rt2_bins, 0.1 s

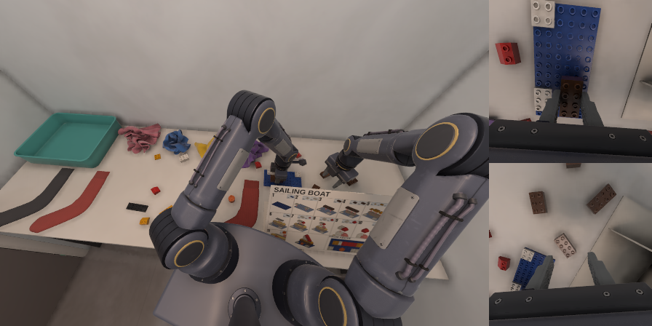R 493 -202 142, 0 0 -100, -70 -71 0, 54. L 480 13 42, 0 1 -100, -97 -26 0, 31. Base. Head 20 57. Camera 40 23 808, 51 19 -84, 35 -94 0

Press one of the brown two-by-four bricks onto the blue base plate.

0 128 128 128 128 128 128 131 128 128 128 128 128 128 254 128 128 128 128 128
